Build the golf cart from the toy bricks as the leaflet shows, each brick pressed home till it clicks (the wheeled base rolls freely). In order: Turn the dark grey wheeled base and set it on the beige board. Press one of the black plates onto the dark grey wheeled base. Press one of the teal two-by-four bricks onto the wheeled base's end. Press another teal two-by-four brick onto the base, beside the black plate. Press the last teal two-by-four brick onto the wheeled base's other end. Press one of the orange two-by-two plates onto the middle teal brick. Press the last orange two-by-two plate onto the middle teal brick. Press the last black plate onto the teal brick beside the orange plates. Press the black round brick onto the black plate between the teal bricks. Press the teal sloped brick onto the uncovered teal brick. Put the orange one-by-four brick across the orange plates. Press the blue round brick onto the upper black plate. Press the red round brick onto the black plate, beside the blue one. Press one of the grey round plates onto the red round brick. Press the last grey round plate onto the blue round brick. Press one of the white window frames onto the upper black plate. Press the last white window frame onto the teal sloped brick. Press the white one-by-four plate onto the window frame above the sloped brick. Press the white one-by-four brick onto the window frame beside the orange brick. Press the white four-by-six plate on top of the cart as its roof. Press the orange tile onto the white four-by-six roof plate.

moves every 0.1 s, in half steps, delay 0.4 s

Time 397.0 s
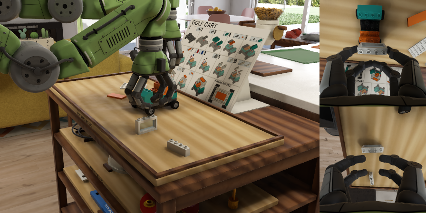C520 R491578464500600500579500561027t519479631i518521631m482521630r482479631e429543427 L504566523499600500440499580056t518535646i518462646m482495639r482505639e429517513

hold
hold
R499500501 L496500502
hold
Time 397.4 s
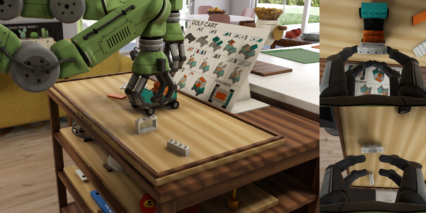C520 R491578464500600500579500561027t519479631i518521631m482521630r482479631e429543427 L505567523500600500441500581056t518535646i518462646m482495639r482505639e429518512

R497498503
hold
R497498500
hold
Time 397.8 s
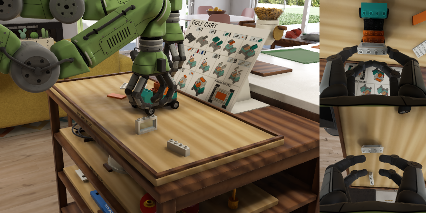C520 R492578464500600500579500561027t519479631i518521631m482521630r482479631e429543428 L504567523500600500441500580056t518535646i518462646m482495639r482505639e429518512

Rt500499502i500502502m500502502r500498502
Rt500488511i500513511m500513511r500487511
Rt500468517i500532517m500532517r500467517
Rt500457513i500541514m500541514r500459514
Rt500460505i500536506m500536506r500463506
Ri500525499m500525500r500475499
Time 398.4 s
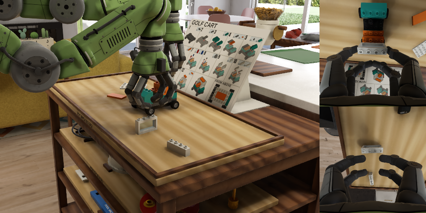C520 R491578465500600500579500561028t519478632i518522632m482522631r482478632e429543428 L504567523500600500441500580056t518535646i518462646m482495639r482505639e429518512

hold
Rm500506499 Lm500515491r500485491
Lt500464487m500515490r500485490
R497504500t500508500i500494500m500494500r500506500 L499500504m500516490
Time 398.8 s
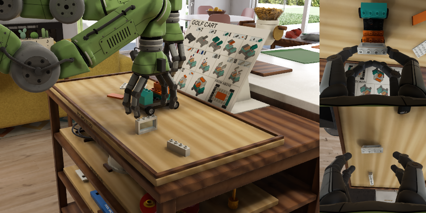C520 R491578465500600500579500561108t519436648i518561648m482561648r482439648e429543428 L504567523500600500441500580056t518535646i518462646m482495639r482505639e429518512

R497514500t500513500i500488500m500489500r500512500 L499502507500498500500
R497520500i500488500m500489500r500512500 L499502507500496500500m500516491
R499520499t500508499i500490499m500490499r500510499e501510501 L499500504r500484491
R499514499t500505500i500496500m500496500r500504500e500502500 L499500501
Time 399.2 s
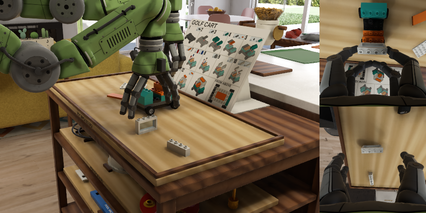C520 R491578465500600500579500561126t519426647i518573647m482574647r482427646e429544428 L504567523500600500441500580056t518535646i518463646m482495639r482505639e429518513

R497508500t500504500i500497500m500496500r500503500e500498500 L497504500i499551478
Rt500498501i500493501m500493501r500508501e501498501 L497506500
Rt500509501i500476500m500476500r500524500 L497506500i499551478
Rt500500499i500500499m500499500r500499500 L499504501i499551478
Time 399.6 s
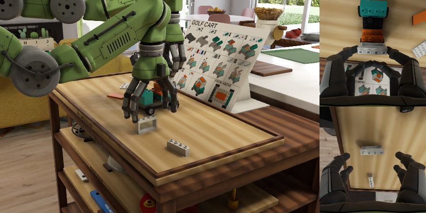C520 R492582465500600500579500561105t519439647i518560647m482561647r482440647e429546427 L505568524500600500439500579056t518535646i518463646m482495639r482505639e429518513

Rt500501499i500506499m500505499r500494499 L499504501i499551478
Rr500487499 L499506501i499551478
L499506501i499551478
Ri500502500 L497506500i499551478
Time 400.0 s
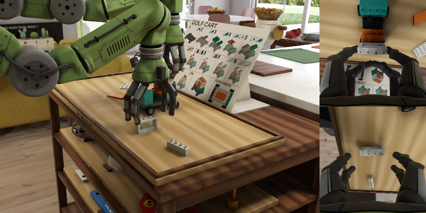C520 R491583465500600500579500561084t519445648i518546647m482547648r482455647e429546427 L505569524500600500439500579056t518535646i518463646m482495639r482505639e429519513

Rr500499500 L497510500i499551478
L496514499i499551478
L496518499i498551478
L496520499i498551478
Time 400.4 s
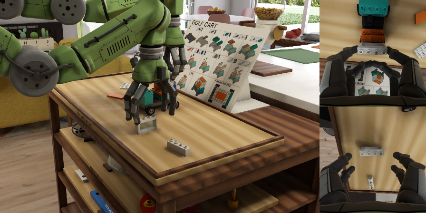C520 R492583465500600500579500561097t519443647i518556646m482556647r482444646e429546427 L505571524500600500439500579056t518535646i518463646m482495639r482505639e430519513

L499516499i498551478
L499504499i498551478
L493502502i498551478
R496498499 Li498551478
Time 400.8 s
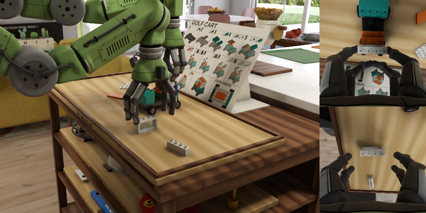C520 R491583465500600500579500561097t519444647i518557646m482556647r482443646e429546427 L505572524500600500439500579056t518535646i518463646m482495639r482505639e429520513

L496502502i498551478
L499506501i498551478
L496514502i498551478
L494520500i498551478
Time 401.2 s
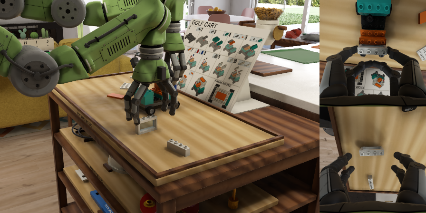C520 R492583465500600500579500561097t519444647i518557646m482556647r482443646e429546427 L505575524500600500439500579056t518535646i518463646m482495639r482505639e429521513

L493524499i498551478
L493522499t501464488i498551478
L492522500i498551478
Lt500463487i500551479
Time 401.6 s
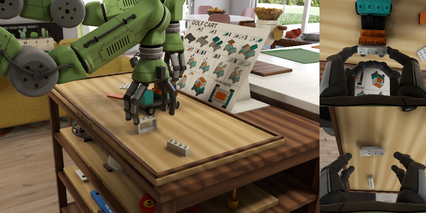C520 R491583465500600500579500561097t519444647i518557646m482556647r482443646e429546427 L505575524500600500439500579056t518535646i518463646m482495639r482505639e429521513

hold
hold
hold
hold
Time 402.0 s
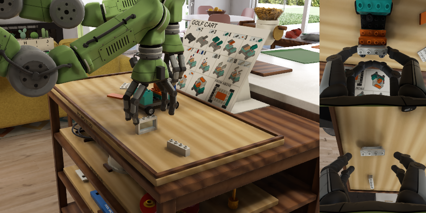C520 R491583464500600500579500561097t519444647i518557646m482556647r482443646e429546427 L505576524500600500439500579056t519535646i518462646m482495639r482505639e429522513

hold
R500500503
hold
hold
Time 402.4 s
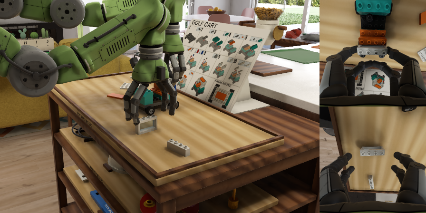C520 R491583465500600500579500561097t519444647i518557646m482556647r482443646e429546427 L505576524500600500439500579056t518535646i518462646m482495639r482505639e429522513

R499498501
L493522499
Rt500501500i500499500m500499500r500501500 Lt501465488i500549481
R499506499t500506500i500494500m500494500r500507500 L493518499t500482496i500526495m500508496r500492496
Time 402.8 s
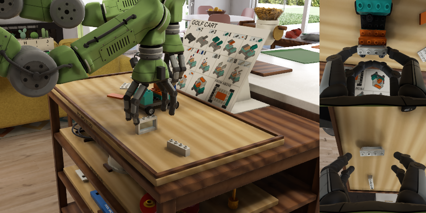C520 R491583465500600500579500561097t519444647i518557646m482556647r482443646e429546427 L505576524500600500439500579056t518535646i518462646m482495639r482505639e429522513

R499516499t500512500i500488500m500488500r500512500 L494512500t499500500i500500501m500501500r500499500
R497522500i500488500m500488500r500513500e496506499 L497508500t500501500i500499500m500499500r500501500
R497522500t500507500i500488500m500488500r500512500 L499502501t500502500i500499500m500499500r500501500
R497518500t500504500i500488500m500488500r500512500 L500494500t500502500i500499500m500498500r500502500
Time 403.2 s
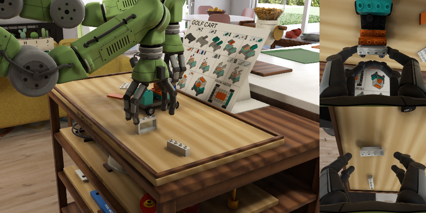C520 R491583465500600500579500561097t519444647i518557646m482556647r482443646e429546427 L505576524500600500439500579056t518535646i518462646m482495639r482505639e429522513

R496516499t500503500i500488500m500488500r500512500 Lt500503500i500498500m500497500r500503500
R496510499t500505500i500488500m500488500r500512500 L496494499t500509500i500492500m500482504r500518504
Rt500508500i500488500m500488500r500512500 Lt501512500i500489500m500469506r500531506
Rt500501500i500499500m500499500r500501500 Lt501508500i500492500m500469506r500531506
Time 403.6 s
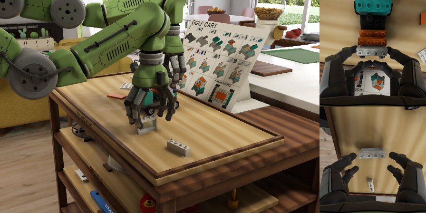C520 R491587465500600500579500561074t519455647i518545646m482544646r482456646e428547427 L505577524499600500439500579062t518537646i518460646m482493640r482507640e429521513

Rt500514498i500481496m500484496r500516496 Lt500502500i500498500m500478503r500522503
Rt500526494i500464487m500470488r500530488 L497484500t500498500i500502500m500488501r500512501
Rt500535490i500454480m500460481r500540481 L496464502t500497500i500504500
R497486500m500472486r500528486 L491448519500506500500i500504500
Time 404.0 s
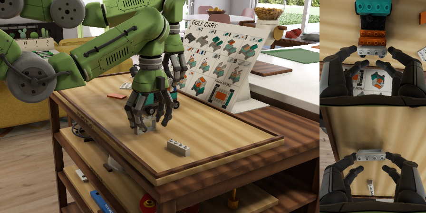C520 R491590465500600500579500561060t519458647i518534647m482529647r482471647e427549426 L505576524500600500439500579080t518547646i518451647m482472645r482527645e429521513

R497466500t500538488i500451477m500482491r500518491 L479442546500514500500t500498500
R496444516500486500500 L469458572500520500500i500502500
R496430540500466500500i500450477 L461488589500528500500
R496434564499440499500 L459510598500536500500
